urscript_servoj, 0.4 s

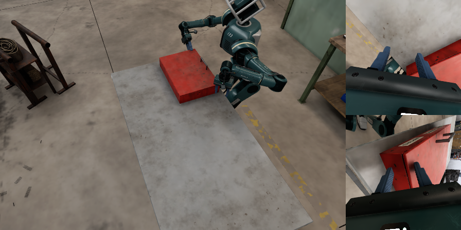R joints 33 51 -34 105 110 -87 18, 372 -157 73, -28 74 -62, -21 58 79, 48. L joints 83 120 -66 134 106 -101 -99, 200 439 187, 0 0 -100, 90 -43 0, 60. Torso joints 334. Base. Camera 471 1518 1319, 3 -62 -78, -100 -1 -3
servoj([0.5718, 0.8819, -0.5951, 1.8345, 1.9144, -1.5267, 0.3207]) # right
rq_move(144) # right
servoj([1.4565, 2.0893, -1.1443, 2.3471, 1.8472, -1.7594, -1.7219]) # left
rq_move(117) # left
set_torso([0.334])
set_base([0.000, 0.000, 0.0000])

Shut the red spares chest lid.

servoj([0.5890, 0.8913, -0.5867, 1.8379, 1.9248, -1.5445, 0.3350]) # right
rq_move(137) # right
